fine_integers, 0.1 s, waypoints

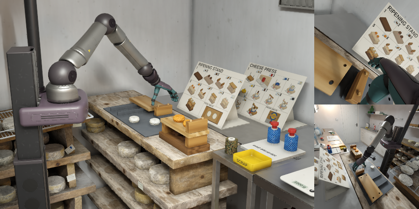R 566 433 89, 3 1 -100, 93 37 3, 96, tips 16 -20 119, 21 113 120, 4 114 121, -12 114 117, -28 111 97. Base. Camera 156 -1744 768, 16 94 -30, 99 -17 0
56622,43257,8881,17540,25847,457,9600,1550,-1965,11894,2107,11312,11993,400,11405,12124,-1245,11448,11735,-2802,11143,9684,0,0,0

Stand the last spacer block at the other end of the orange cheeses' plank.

56729,43248,6180,17607,25709,481,9600,1484,-2025,11856,2100,11402,12006,409,11497,12060,-1250,11444,11740,-2842,11205,9639,-46,-10,0
